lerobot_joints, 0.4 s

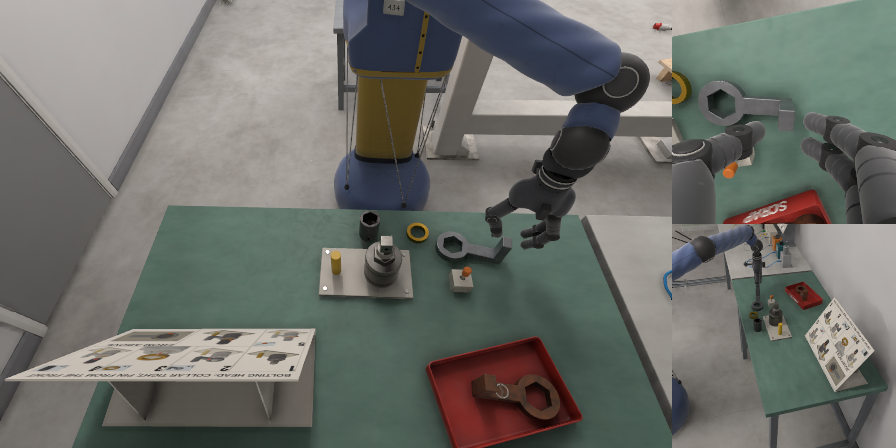R joints 113 -11 -121 58 -72 37 80, 891 219 972, 1 0 -100, 20 98 0, 40, tips 0 -32 177, 15 31 178, -15 30 178. Torso joints 593. Base. Camera 1331 -135 1634, -56 -6 -83, -7 100 -2
{"j1.pos": 113.1, "j2.pos": -11.0, "j3.pos": -120.5, "j4.pos": 57.7, "j5.pos": -71.9, "j6.pos": 36.9, "j7.pos": 80.0, "grip.pos": 26, "thumb_x.pos": 0.0, "thumb_y.pos": -32.1, "thumb_z.pos": 176.8, "index_x.pos": 15.2, "index_y.pos": 30.6, "index_z.pos": 178.3, "middle_x.pos": -15.2, "middle_y.pos": 30.4, "middle_z.pos": 178.3, "t1.pos": 593.3, "forward.pos": 0.0, "left.pos": 0.0, "turn_left.pos": 0.0}

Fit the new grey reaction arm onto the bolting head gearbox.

{"j1.pos": 112.2, "j2.pos": -11.0, "j3.pos": -120.3, "j4.pos": 57.8, "j5.pos": -71.7, "j6.pos": 35.9, "j7.pos": 80.9, "grip.pos": 26, "thumb_x.pos": 0.0, "thumb_y.pos": -32.4, "thumb_z.pos": 176.9, "index_x.pos": 15.2, "index_y.pos": 30.4, "index_z.pos": 178.6, "middle_x.pos": -15.2, "middle_y.pos": 30.2, "middle_z.pos": 178.6, "t1.pos": 593.3, "forward.pos": 0.0, "left.pos": 0.0, "turn_left.pos": 0.0}
